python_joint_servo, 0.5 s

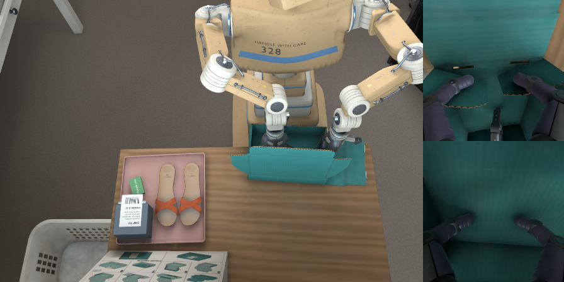R joints 115 -4 -119 90 -60 5 94, 451 -60 750, 26 0 -97, 1 100 0, 58, tips 0 -37 136, 0 38 137. L joints 114 17 -114 96 -58 11 -14, 450 116 776, 12 -19 -98, 99 -7 14, 58, tips 0 37 137, 0 -37 137. Torso joints 335. Base. Camera 1022 -125 2155, -42 -11 -90, -2 99 -11
right.servo_j([2.005, -0.069, -2.085, 1.573, -1.049, 0.081, 1.648])
right.gripper.move(0.058)
right.move_thumb(0.000, -0.037, 0.136)
right.move_index(0.000, 0.038, 0.137)
left.servo_j([1.997, 0.301, -1.994, 1.680, -1.006, 0.197, -0.241])
left.gripper.move(0.058)
left.move_thumb(0.000, 0.037, 0.137)
left.move_index(0.000, -0.037, 0.137)
torso.move(0.335)
base.move(0.000, 0.000, 0.000)

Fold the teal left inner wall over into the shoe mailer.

right.servo_j([1.990, -0.075, -2.096, 1.563, -1.042, 0.072, 1.645])
right.gripper.move(0.068)
right.move_thumb(0.000, -0.040, 0.138)
right.move_index(0.000, 0.044, 0.140)
left.servo_j([2.025, 0.428, -2.014, 1.730, -1.018, 0.216, -0.323])
